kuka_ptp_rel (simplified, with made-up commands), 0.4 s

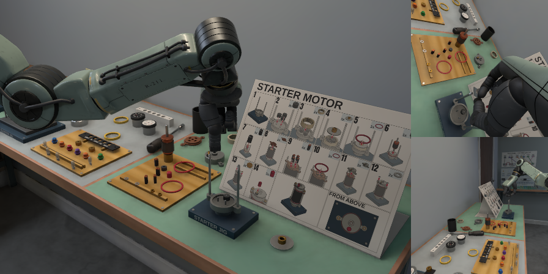R joints -2 41 72 32 -108 -82, 693 114 175, 8 -11 -99, -8 99 -11, 1, tips 22 41 129, 25 69 131, 8 54 76, -13 52 67. Torso joints 745. Base. Camera 764 -689 580, -10 90 -42, 99 11 -1

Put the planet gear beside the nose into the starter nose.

PTP_REL {A1 0.83, A2 2.00, A3 -17.07, A4 -1.55, A5 11.94, A6 -9.35}
GRIP(0.0)
